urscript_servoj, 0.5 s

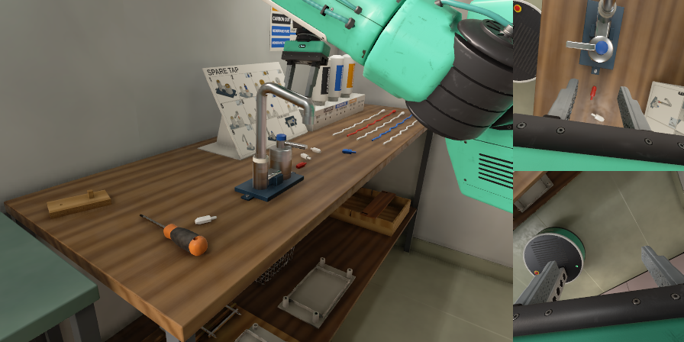R joints 1 114 14 103 117 -98 18, 442 -520 326, 0 0 -100, 0 -100 0, 110. L joints 121 26 -114 97 -64 96 -4, 553 149 225, -12 28 -95, 92 40 0, 53. Torso joints 595. Base. Camera -168 676 351, 81 -46 -36, -49 -87 1
servoj([0.0212, 1.9915, 0.2493, 1.7969, 2.0462, -1.7181, 0.3111]) # right
rq_move(0) # right
servoj([2.1188, 0.4476, -1.9916, 1.6901, -1.1209, 1.6797, -0.0699]) # left
rq_move(132) # left
set_torso([0.595])
set_base([0.000, 0.000, 0.0000])

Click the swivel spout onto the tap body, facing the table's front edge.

servoj([2.1168, 0.4494, -1.9808, 1.6848, -1.1197, 1.6678, -0.0699]) # left
set_base([0.000, 0.000, 0.0001])
